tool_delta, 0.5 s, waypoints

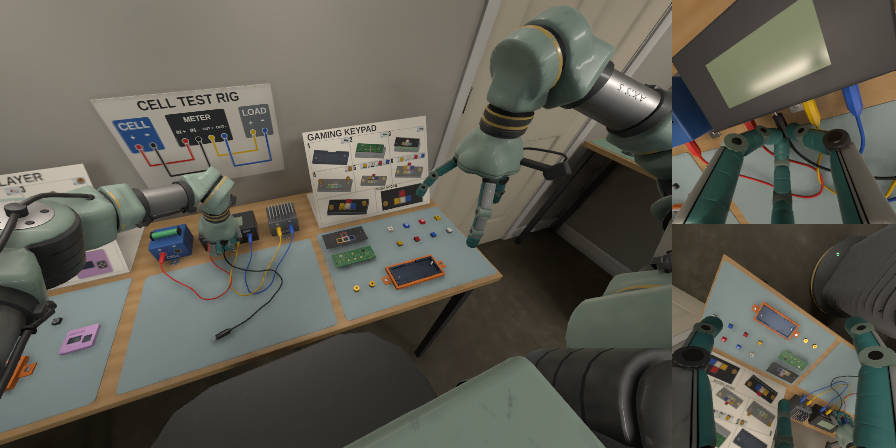R 238 305 346, 0 100 0, -93 0 -37, 142, tips 0 -82 147, 71 41 147, -71 41 147. L -327 552 451, -24 97 9, 89 19 41, 4, tips 0 11 146, 4 -8 144, -6 -7 144. Base. Camera 590, 0 71 70, 100 0 0

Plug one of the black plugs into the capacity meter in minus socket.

R500500500500500500500 L515500498498510502521t500474482i475520475m525518477 B500500500
